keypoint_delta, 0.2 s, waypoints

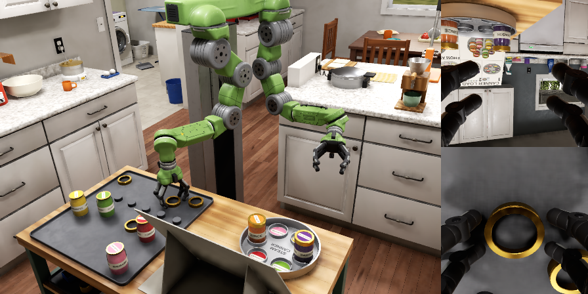R -226 861 1232, 0 100 1, 83 0 56, 60, tips 19 -38 146, 18 38 146, -18 39 146, -18 -39 146. L 359 724 1203, -30 35 -89, 95 0 -32, 68, tips 19 42 147, 18 -42 147, -18 -41 147, -18 42 147. Base. Camera 883, -2 46 89, 100 5 0

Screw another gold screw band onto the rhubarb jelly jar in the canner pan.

R500503500504499503496500498i500500500r500500500 L500500500t500500500i500500500m500500500r500501500 B500500500
